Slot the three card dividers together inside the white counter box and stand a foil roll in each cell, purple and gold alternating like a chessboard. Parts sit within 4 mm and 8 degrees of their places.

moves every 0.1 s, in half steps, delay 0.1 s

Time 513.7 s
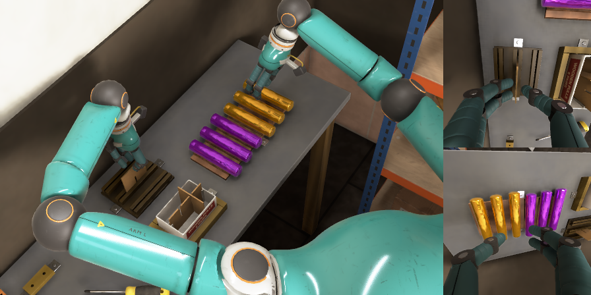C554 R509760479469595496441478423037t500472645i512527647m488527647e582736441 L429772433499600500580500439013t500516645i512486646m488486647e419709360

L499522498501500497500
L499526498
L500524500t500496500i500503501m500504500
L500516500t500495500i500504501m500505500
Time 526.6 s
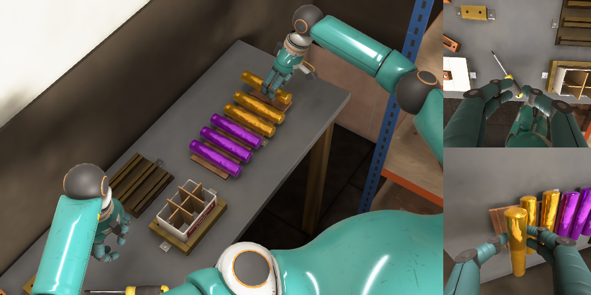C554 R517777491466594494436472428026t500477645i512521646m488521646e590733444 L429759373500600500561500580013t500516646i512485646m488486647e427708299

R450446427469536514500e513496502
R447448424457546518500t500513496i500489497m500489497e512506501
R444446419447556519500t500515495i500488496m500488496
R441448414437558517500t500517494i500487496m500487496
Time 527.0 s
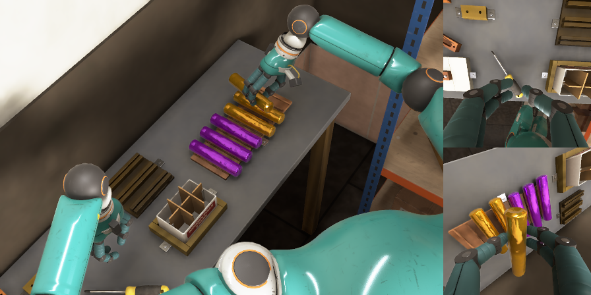C554 R505764474453587484424451458026t500477645i512521646m488521646e593732444 L429759373500600500561500580013t500516646i512485646m488486647e427708299

R438450408430556517500
R435454406425554512500
R435460406421548510500e495538494
R433468402418544507500e491542491
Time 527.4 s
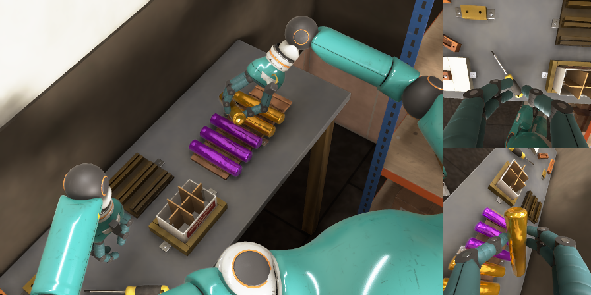C554 R492753454434568468425437521026t500478645i512521646m488521646e594739444 L429759373500600500561500580013t500516646i512485646m488486647e427708299

R434476401419538504500
R436480405422530503500
R436486409428524500500
R435488407441516499500
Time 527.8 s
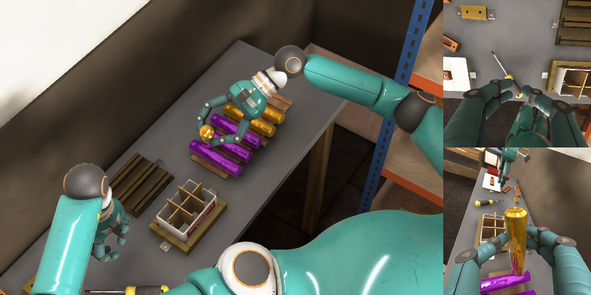C554 R475746430420539455442469575026t500478645i512521646m488521646e588751440 L429759373500600500561500580013t500516646i512485646m488486647e427708299

R435488406454510499500e455522479
R436492412465508498500t500514496i500489497m500489497e453510480
R439500423474506498500t500511496i500491497m500491497e452508478
R455506449485502501500e462508479
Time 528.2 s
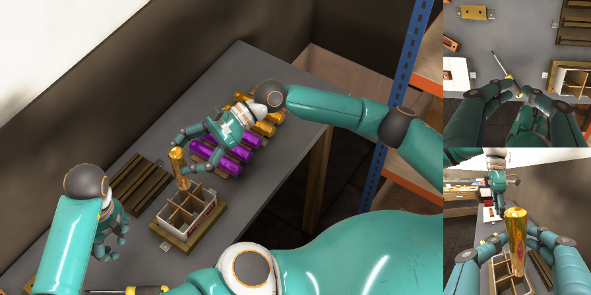C554 R462744413417526451448494585026t500478645i512521646m488521646e581754436 L429759373500600500561500580013t500516646i512485646m488486647e427708299

R471510475e475506486
R486506491e487502493
R496502497e496500497
hold
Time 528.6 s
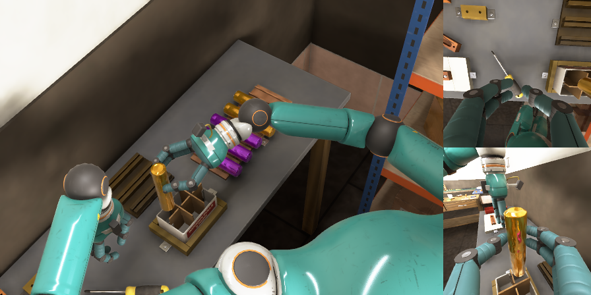C554 R455746405416522450448500586026t500477645i512521646m488521646e575755433 L429759373500600500561500580013t500516646i512485646m488486647e427708299

hold
R498510501501500497500
R496520500502500495500
R495530498
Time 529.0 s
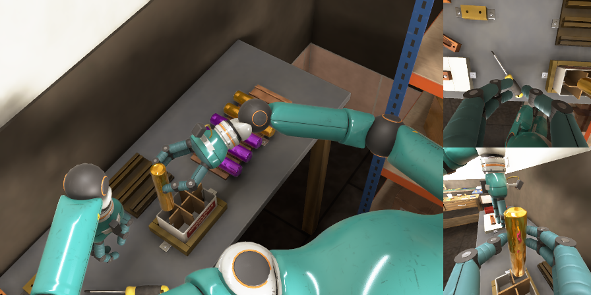C554 R455747405417523450449500586026t500477645i512521646m488521646e575755433 L429759373500600500561500580013t500516646i512485646m488486647e427708299

R496538497
R499552498
R500564500
R500564500
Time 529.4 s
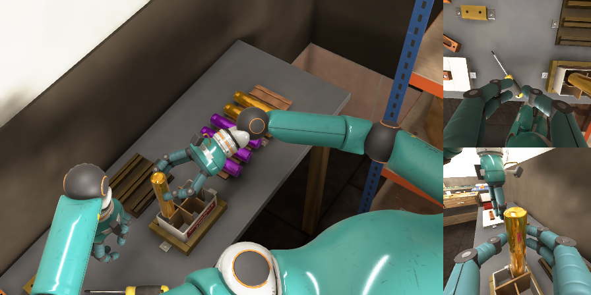C554 R454755405417524450448500586026t500477645i512521646m488521646e574760431 L429759373500600500561500580013t500516646i512485646m488486647e427708299

R500558500
R500542500
R502526499t500509497i500493498m500493498
R500512500t500503499i500498499m500498499
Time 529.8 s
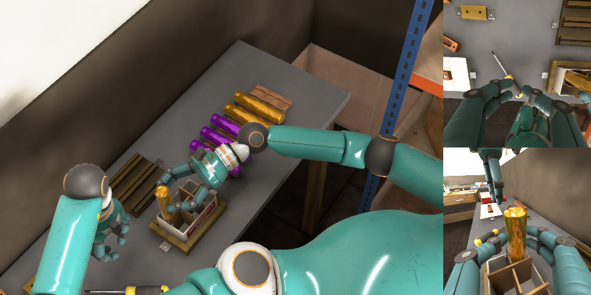C554 R454767405417524450449500586026t500477645i512521646m488521646e575767427 L429759373500600500561500580013t500516646i512485646m488486647e427708299

Rt500499500i500501500m500501500
R500502500t500498500i500502500m500502500
Rt500497500i500503500m500503500
Rt500497500i500503500m500503500
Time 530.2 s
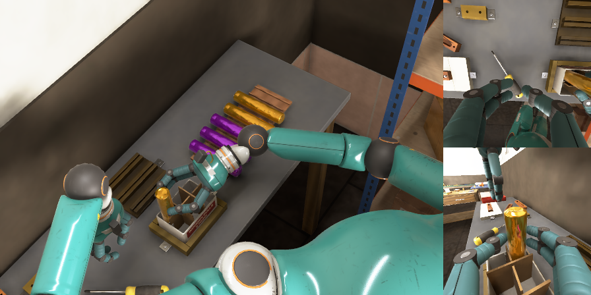C554 R454769405417524450448500586030t500475645i512523646m488522646e575768426 L429759373500600500561500580013t500516646i512485646m488486647e427708299

Rt500498500i500503500m500503500
hold
Ri500502500m500502500
Rt500499500
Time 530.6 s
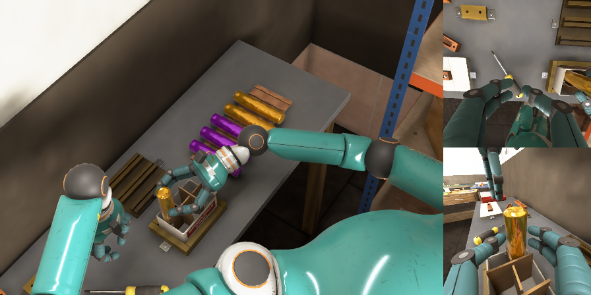C554 R454769405417524450449500586035t500473645i512526647m488526646e575768426 L429759373500600500561500580013t500516646i512485646m488486647e427708299

hold
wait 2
R511498508
R527496517
R545490535
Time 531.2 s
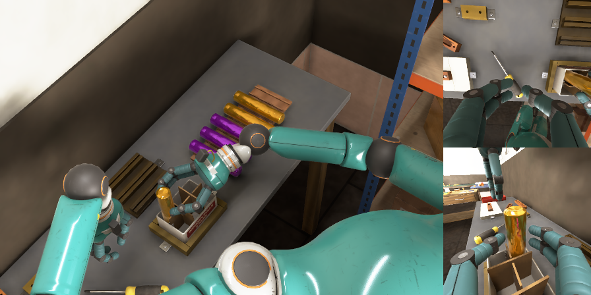C554 R456769406417524450449500586038t500472645i512527647m488527646e576768427 L429759373500600500561500580013t500516646i512485646m488486647e427708299

R557486549502500499500e552492529
R554484555515498499500
R541482553533496498500
R529484546558490499500
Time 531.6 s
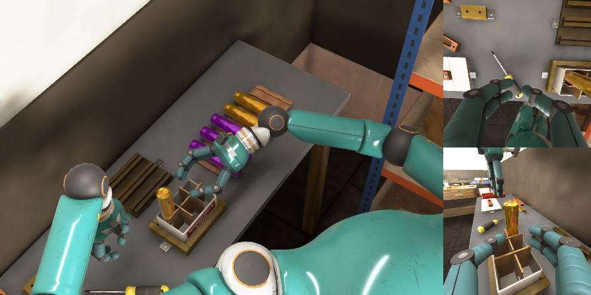C554 R467766417417529452448494585038t500472645i512527647m488527646e586766433 L429759373500600500561500580013t500516646i512485646m488486647e427708299

R521490536577482496500
R519494531585474494500
R518496529587470490500
R516500530586464487500e482410516
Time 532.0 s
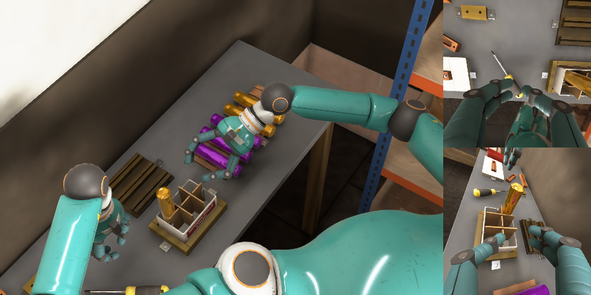C554 R472764425425556465436452560038t500472645i512527647m488527646e588752439 L429759373500600500561500580013t500516646i512485646m488486647e427708299

R516502530581458482500
R516508530578454477500
R515512528574450473500
R516514530569444468500
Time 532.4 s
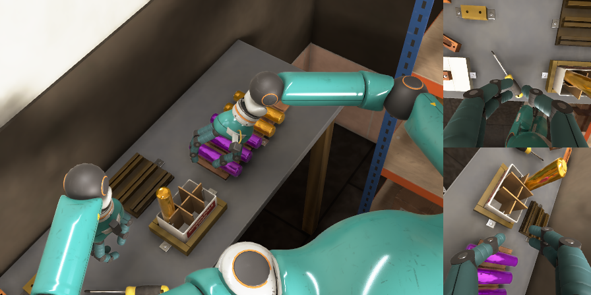C554 R477766433447584489416446493038t500472645i512527647m488527646e581730441 L429759373500600500561500580013t500516646i512485646m488486647e427708299

R516518530565440464500
R516522530560438459500
R515526528554438456500
R513530525543442457500
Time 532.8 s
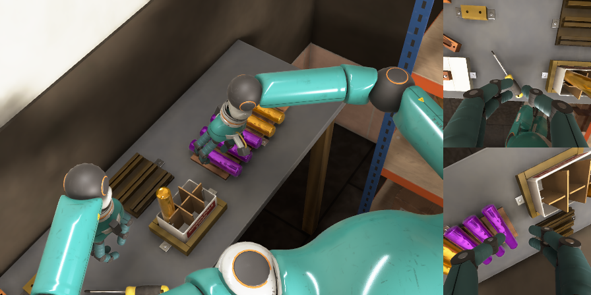C554 R480770439471595508420480443038t500472645i512527647m488527646e573722437 L429759373500600500561500580013t500516646i512485646m488486647e427708299

R510532519533452460500
R507532514519470476500
R505528506507488492500e491502496
R503518501501498497500
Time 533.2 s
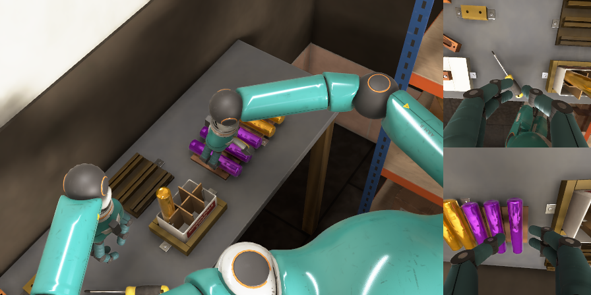C554 R483777443488597522439511421038t500472645i512527647m488527646e564720432 L429759373500600500561500580013t500516646i512485646m488486647e427708299

hold
R499500498500500500500
hold
R501502502
R503512501
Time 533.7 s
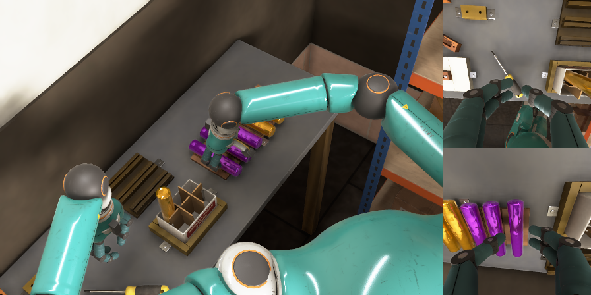C554 R483778443489597522440511421038t500472645i512527647m488527646e563720431 L429759373500600500561500580013t500516646i512485646m488486647e427708299

R504524503500502500500
R505536504
R503544505
R502540504
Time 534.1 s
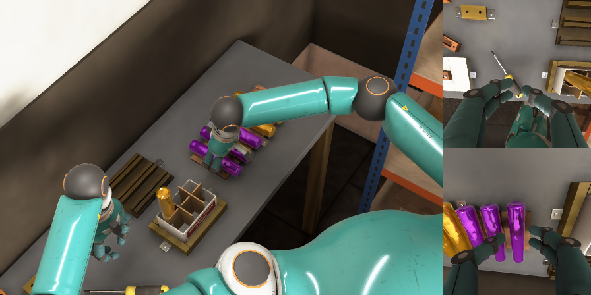C554 R484783444489597523439512421038t500472645i512527647m488527646e564722432 L429759373500600500561500580013t500516646i512485646m488486647e427708299

R503530501t500503500i500496500m500496500
R503518501t500504500i500495500m500495500
R501510502t500504500i500495500
R502506504t500504500i500495500m500495500
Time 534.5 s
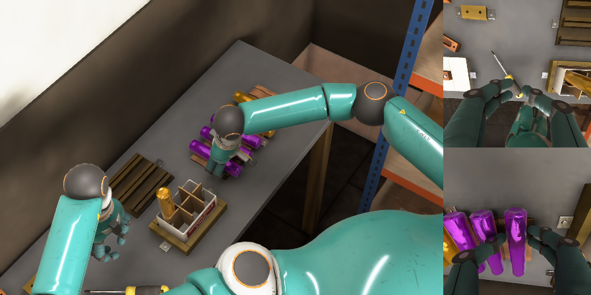C554 R484790444489597522439511421033t500474645i512525646m488524646e564726432 L429759373500600500561500580013t500516646i512485646m488486647e427708299

Rt500504500m500495500
Rt500499500i500501500m500499500
Rt500506498i500496499m500496498
R502502504t500512496i500491498m500491497
R501490502t500517494i500487497m500487496
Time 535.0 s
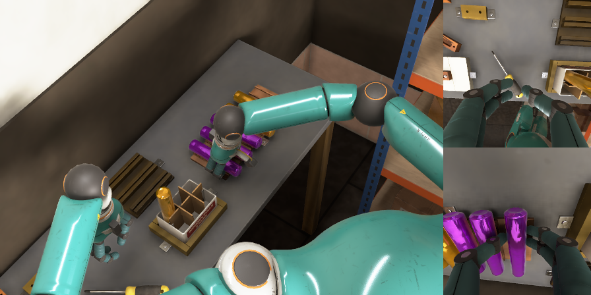C554 R484790444489597522439511421029t500476645i512523646m488522647e564727432 L429759373500600500561500580013t500516646i512485646m488486647e427708299

R499472498501502502500
R495452491499510507500t500511497i500492498m500491498
R493438483495520516500
R492428472487540532500e537466519
